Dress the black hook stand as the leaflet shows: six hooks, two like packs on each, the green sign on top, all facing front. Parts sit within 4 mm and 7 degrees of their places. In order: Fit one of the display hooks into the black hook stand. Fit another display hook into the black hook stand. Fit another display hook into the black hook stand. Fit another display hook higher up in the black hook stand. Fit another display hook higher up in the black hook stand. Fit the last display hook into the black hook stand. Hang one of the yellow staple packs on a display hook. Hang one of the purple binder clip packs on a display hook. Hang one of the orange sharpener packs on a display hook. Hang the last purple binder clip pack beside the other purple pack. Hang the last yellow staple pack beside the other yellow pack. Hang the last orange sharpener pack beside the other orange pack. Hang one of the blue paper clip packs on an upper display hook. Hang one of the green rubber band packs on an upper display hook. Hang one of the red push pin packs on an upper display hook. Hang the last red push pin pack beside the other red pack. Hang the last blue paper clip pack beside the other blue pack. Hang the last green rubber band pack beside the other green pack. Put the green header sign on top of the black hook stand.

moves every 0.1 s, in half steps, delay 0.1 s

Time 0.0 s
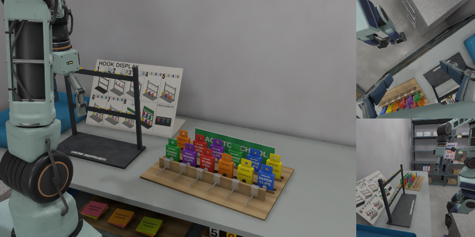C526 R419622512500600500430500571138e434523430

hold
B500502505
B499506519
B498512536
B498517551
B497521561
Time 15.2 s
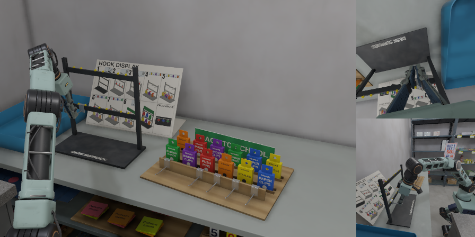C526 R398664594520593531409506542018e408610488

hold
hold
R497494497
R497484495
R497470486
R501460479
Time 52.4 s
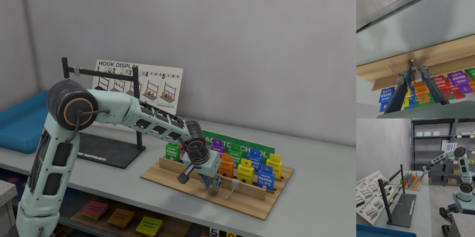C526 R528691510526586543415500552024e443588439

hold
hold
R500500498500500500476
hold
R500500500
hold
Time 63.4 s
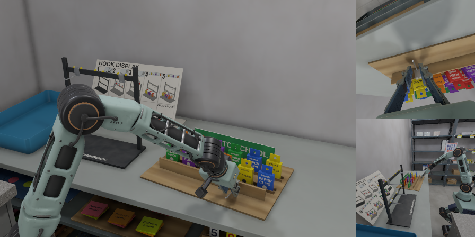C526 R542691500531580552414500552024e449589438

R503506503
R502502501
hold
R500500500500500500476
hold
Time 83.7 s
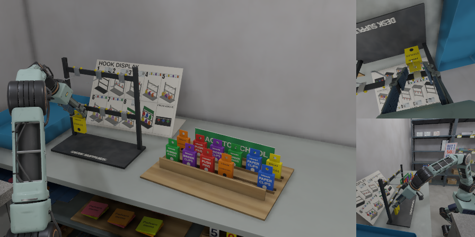C526 R400663599527575560408500540052e406597473

R506470474
R528468466
R556472461502500500500
R580476459
R592482456500502500500
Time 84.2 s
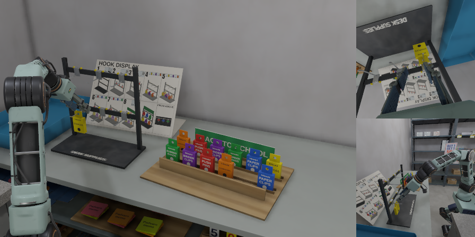C526 R411655590527574561408500540052e410590461

R594490455498504500500
R596496455
R600498454498504500500
R598500456498504500500
R597504459498504500500
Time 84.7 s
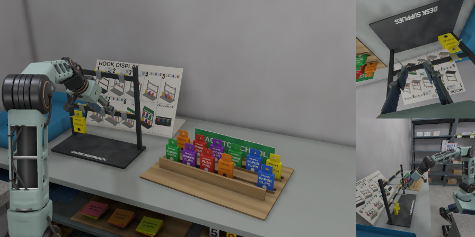C526 R437654578528575560409500542052e417585449

R599506458498504500500
R597506459498504500500
R599506460498504500500
R602508462498504500500
R602508462498506500500
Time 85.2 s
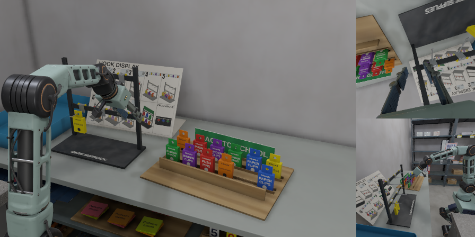C526 R464656567529576558411500545052e421584443

R598510464
R601512468498504500500
R602512470498504500500
R600512470500504498500
R602514472500504498500
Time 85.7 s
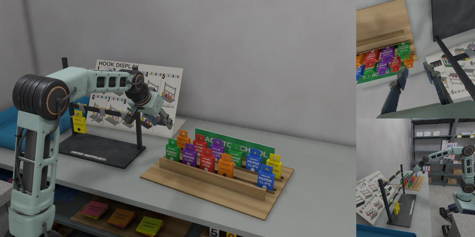C526 R492659558531577556413500549052e428585444

R603516474500504500500
R603518476500504500500
R604518478
R601520482501502498500
R597524485
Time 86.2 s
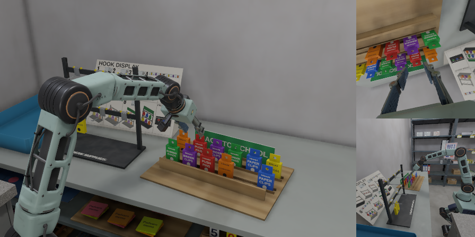C526 R520664552532577555414500551052e441589448

R579524492
R556524500502502500500
R533518506
R516512506
R505506505
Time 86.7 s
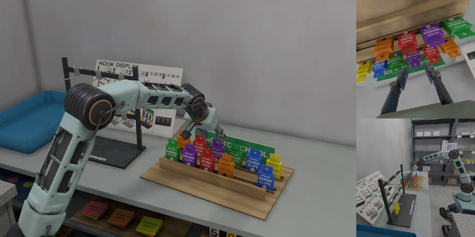C526 R534669551533577555414500551052e450594452

R501504504
hold
R500502500
hold
hold
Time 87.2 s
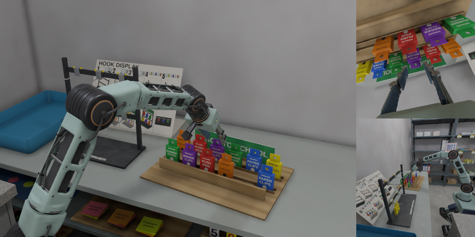C526 R534670552533576555414500552052e450594452

hold
R503504503
R504510509
R507518513
R510518514
R509518512
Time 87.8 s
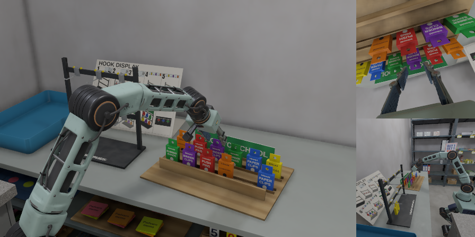C526 R535673554533577555414500552052e452596454

R507516511
R504510509
R503506505
hold
hold
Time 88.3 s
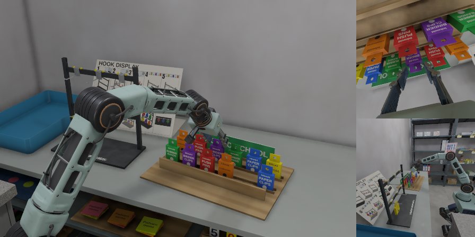C526 R536676556533577555414500552052e454598456

R500500500500500498475
hold
hold
hold
hold
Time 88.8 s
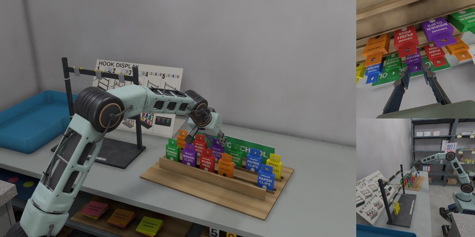C526 R536676556534576555414501552035e454598456

hold
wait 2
R500490500
R500476500
R498456499
R493442498498498500500
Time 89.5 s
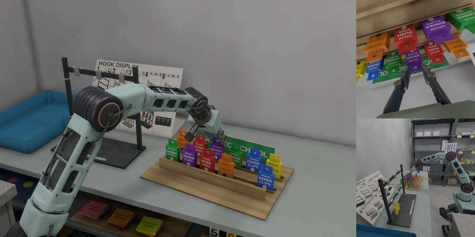C526 R536671556534576555414501552034e452597456

R479426491495498503500
R465416486491500504500
R441420486490500502500
R421436491494498501500
R406454495
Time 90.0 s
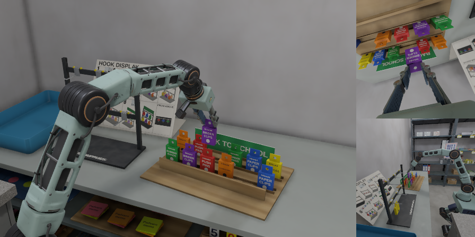C526 R524651553532580551414502551034e443591452

R397470500500496500500
R392486505498496500500
R392496507499496502500
R391504509497496503500
R391510509495496503500
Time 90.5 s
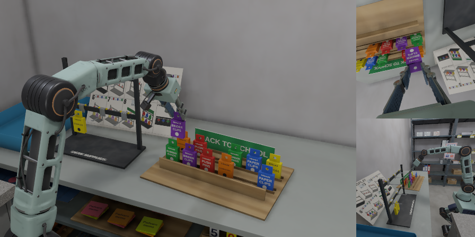C526 R495647554530580551412502548034e428584443

R393516509495496503500
R393520509495496503500
R391520511497494503500
R392522513497494503500
R396524512497496503500
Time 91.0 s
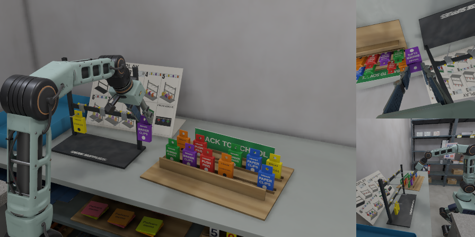C526 R465652557526583550410502544034e420583439

R394526513
R394524515500496502500
R395524519
R398524522504496499500
R397526526506496499500
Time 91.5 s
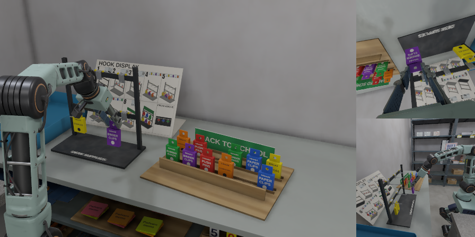C526 R437658562524583551409501542034e416583439

R402524527510498498500
R410522529512500497500
R433516530509500496500
R458510529508498498500
R480504526
